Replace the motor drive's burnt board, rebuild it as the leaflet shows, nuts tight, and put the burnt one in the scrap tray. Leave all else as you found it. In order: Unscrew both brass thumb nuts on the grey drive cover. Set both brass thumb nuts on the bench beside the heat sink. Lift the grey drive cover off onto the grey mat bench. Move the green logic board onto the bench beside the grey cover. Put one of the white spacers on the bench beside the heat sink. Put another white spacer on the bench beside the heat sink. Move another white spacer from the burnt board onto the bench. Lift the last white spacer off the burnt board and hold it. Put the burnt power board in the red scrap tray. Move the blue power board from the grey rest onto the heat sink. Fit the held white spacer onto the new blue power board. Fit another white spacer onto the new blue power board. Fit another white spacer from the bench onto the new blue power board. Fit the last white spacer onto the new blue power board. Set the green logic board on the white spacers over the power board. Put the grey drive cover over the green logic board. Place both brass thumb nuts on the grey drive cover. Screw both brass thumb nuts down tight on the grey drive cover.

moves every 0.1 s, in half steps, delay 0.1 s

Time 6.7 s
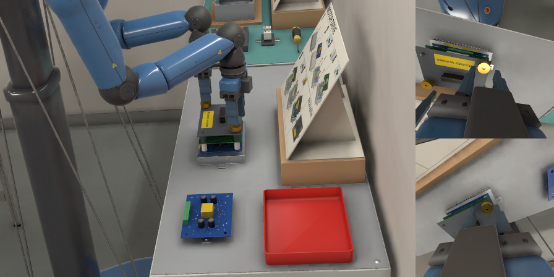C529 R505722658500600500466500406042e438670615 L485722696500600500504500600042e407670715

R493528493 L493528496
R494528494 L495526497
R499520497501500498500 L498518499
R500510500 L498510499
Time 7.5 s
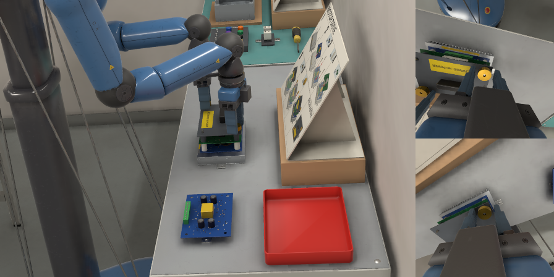C529 R504728657500600500466500406042e436671614 L484728696500600500504500600042e406670716

R500500500500500500460 L500498500500500500460
hold
L500500500500500500470
R500498500500500500469
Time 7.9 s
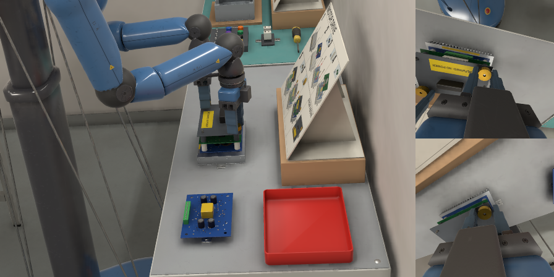C529 R504728657500600500466500406031e436671614 L484728696500600500504500600029e406670715

hold
hold
R500498500498492499500 L500500500500494500500
R500498500498454499500 L500500500500454500500
R500498500500412500500 L500500500500412500500
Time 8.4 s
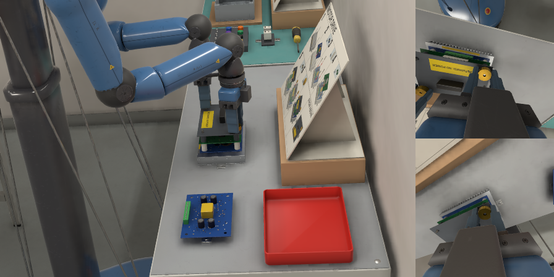C529 R504728657500600500468501405028e436671614 L484728696500600500502500600029e406670715

R501498498500394500500 L500500500500396500500
R501498498500392500500 L500500500500392500500
R501498498500392500500 L500500500500390500500
R501498498500392500500 L500500500500390500500
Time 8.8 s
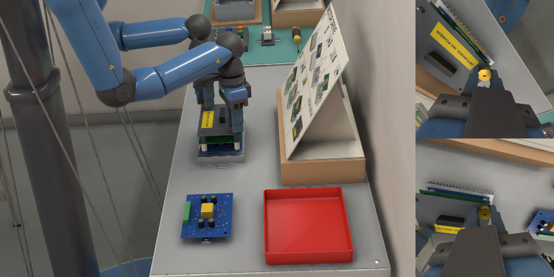C529 R504728657500600501540500408028e436671614 L484728696500600500434500575029e406670715

R501498498500392500500 L500500500500392500500
R501498498500392500500 L500500500500392500500
R501498498500392500500 L500500500500392500500
R501498498500392500500 L500500500500392500500
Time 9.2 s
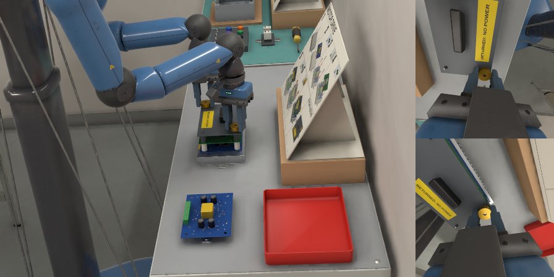C529 R504728657500600501597501477027e437671614 L484728696500600500400500492029e406670715

R501500498500390500500 L500500500500390500500
R501500498500390500500 L500500500500390500500
R501500498500392500500 L500500500500392500500
R501500498500392500500 L500500500500392500500
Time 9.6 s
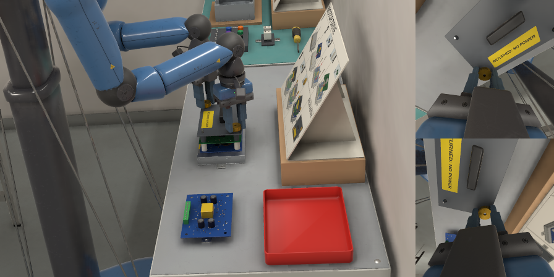C529 R504728657499600500588501548027e437670614 L484728696500600500431500428029e406670715

R501500498501392498500 L500500500500392500500
R501500498501392498510 L500500500500392500510
R501500498500390500509 L500500500500392500507
R501500498500406500500 L500500500500406500500
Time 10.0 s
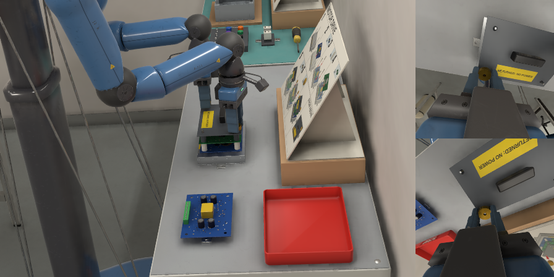C529 R504728657500600500525500597027e437670614 L484728696500600500507500400029e406670715

R501500498500484500500 L500500500500482500500
R501500498500566500500 L500500500500566500500
R501500498501602498500 L500500500500602500500
R501500498501610498500 L501500498500608500500
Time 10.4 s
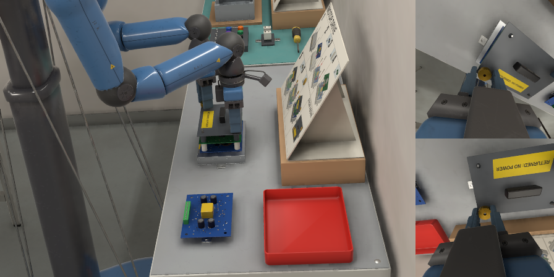C529 R504728657500600500510501600027e437670614 L484728696500600500521500402036e406670715

R498500499500610500500 L501500498500608500500
R499500502500608500500 L500500500500608500500
R499500502500608500500 L499498502500608500500
R500498500500610500500 L500498500500610500500
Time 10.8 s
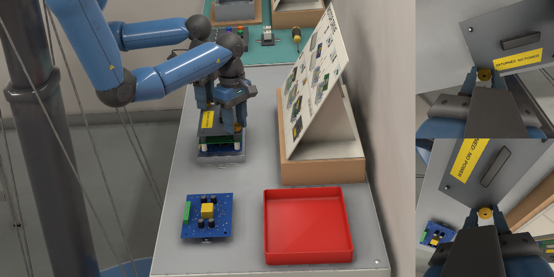C529 R504728657500600500580500560036e437671614 L484728696500600500442500418036e406670715

R500498500500610500500 L500500500500610500500
R500500500500608500500 L500500500500608500500
R500500500500608500500 L498500499500608500500
R500500500500608500500 L500500500500608500500
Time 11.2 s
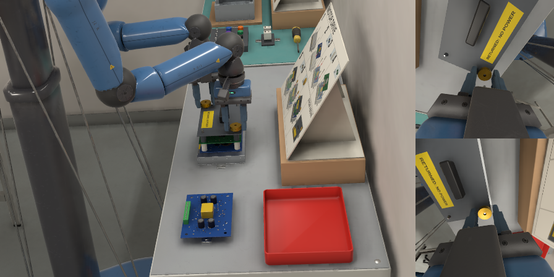C529 R504728657500600500598500481036e437671614 L484728696500600500401500488036e406670715

R500500500500608500500 L500500500500610500500
R500500500500608500500 L500498500500608500500
R500498500500608500500 L500498500500608500500
R500498500500610500464 L500500500500608500464
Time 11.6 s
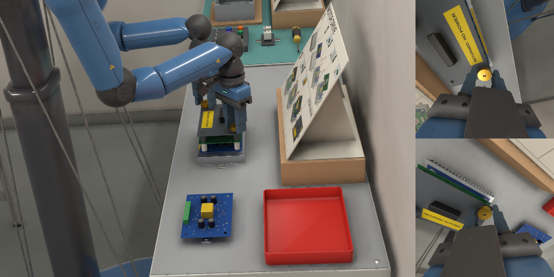C529 R504728657500600500552500415036e437671614 L484728696500600500424500565036e406670715

R500500500500610500500 L500500500500608500500
R500500500500594500500 L500500500500594500500
R500500500500516500500 L500500500500518500500
R500500500500434500500 L500500500500434500500
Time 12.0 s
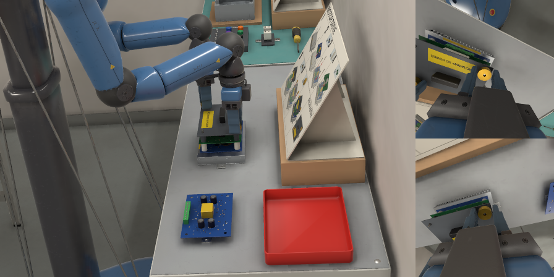C529 R504728657500600500476500403035e437671614 L484728696499600500492500600032e407670715

R498500499500398500500 L500500500500398500500
R498500499500392500500 L500500500500392500500
R498500499500392500500 L500500500501392498500
R498500499500390500500 L500500500501390498500
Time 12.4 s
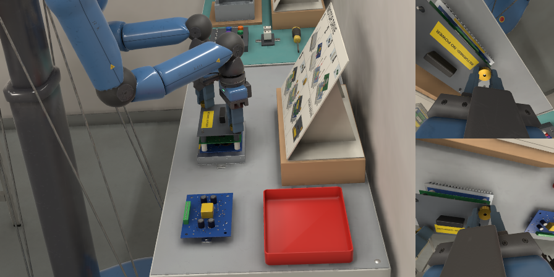C529 R504728657500600500539500408027e437671614 L484728696500600500434500576027e407670715

R499500497500392500500 L500500500500390500500
R499500497500392500500 L500500500500392500500
R499500497500390500500 L500500500500392500500
R499500497500390500500 L500500500500390500500
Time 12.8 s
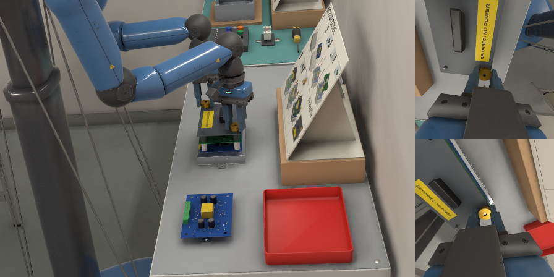C529 R504728657500600500594500467027e437671614 L484728696500600500400500502027e406670715

R499500497500392500500 L500500500500392500500
R499500497500392500500 L500500500500392500500
R501500498500392500500 L500500500500390500500
R501500498500392500500 L500500500500392500500
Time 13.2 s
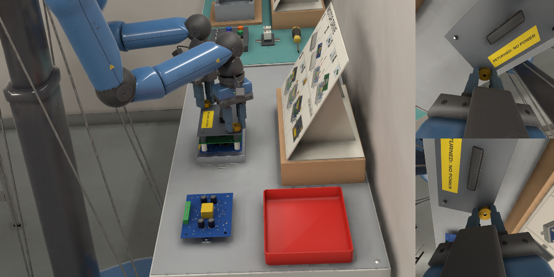C529 R504728657500600500588500548027e436671614 L484728696500600500431500428027e406670715

R502500497500392500500 L500500500500392500500
R502500497500392500510 L500500500500390500510
R501500498500392500509 L500500500500392500509
R501500498500398500500 L500500500500400500500
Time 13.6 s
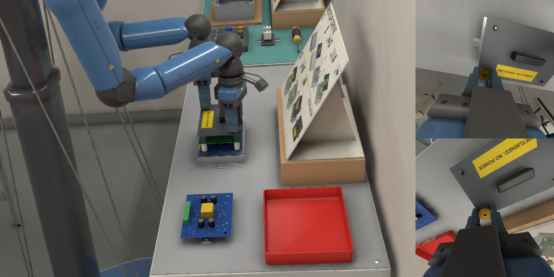C529 R504728657500600500525500597027e436671614 L484728696500600500507500400027e406670715

R501500498500436500500 L500500500500438500500
L500500500500478500500
hold
hold
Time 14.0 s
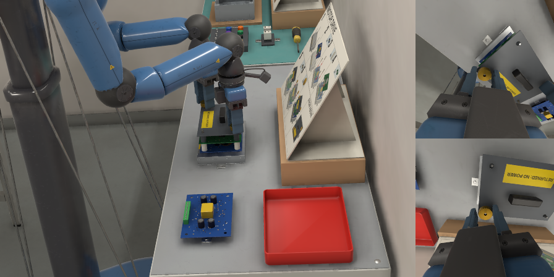C529 R504728657500600500476500597036e436671614 L484728696500600500553500415036e406670715

hold
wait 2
R500500500500546500500 L501500498500546500500
R500500500500592500500 L501500498500592500500
R500500500500606500500 L500498500500606500500
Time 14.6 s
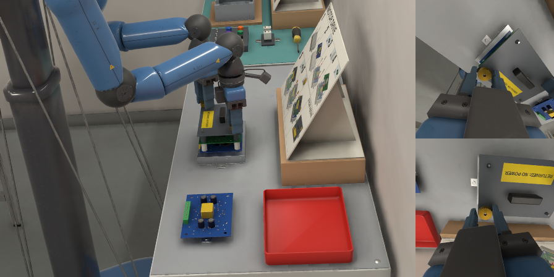C529 R504728657500600500490500600036e436671614 L484728696500600500540500408036e406670715

R500500500500608500500 L500498500500608500500
R500500500500608500500 L500500500500608500500
R500500500500608500500 L500500500500608500500
R500500500500608500500 L500500500500610500500
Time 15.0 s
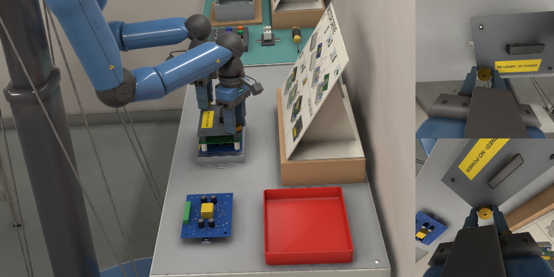C529 R504728657500600500566500575036e436671614 L484728696500600500460500408036e406670715

R500500500500608500500 L500500500500610500500
R500498500500610500500 L500500500500608500500
R500498500500608500500 L500500500500608500500
R500500500500608500500 L500498500500608500500
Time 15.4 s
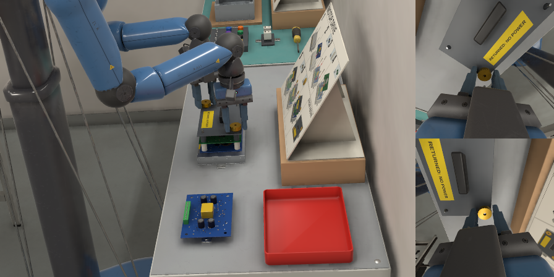C529 R504728657500600500600500491036e436671614 L484728696500600500403500478036e406670715

R500500500500608500500 L500498500500608500500
R500500500502608501500 L500500500500608500500
R500500500502610501500 L500500500500608500500
R500500500500610500500 L500500500500610500500
